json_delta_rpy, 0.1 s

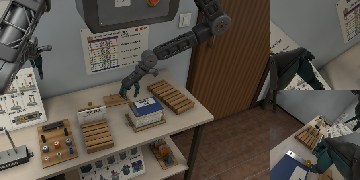R 88 -47 153, 1 0 -100, 2 100 0, 34, tips 15 22 124, 24 71 125, 7 71 125, -10 40 66. L 284 347 295, 0 0 -100, -100 0 0, 96, tips 15 12 123, 21 -106 124, 4 -106 125, -13 -107 122. Base. Camera -777 295 915, 73 -31 -61, -39 -92 0

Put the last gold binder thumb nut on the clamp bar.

{"right": {"position": {"x": 14.7, "y": 13.4, "z": 0.1}, "rotation": {"roll": 0.1, "pitch": -0.2, "yaw": -2.3}, "grip": 0.36}}
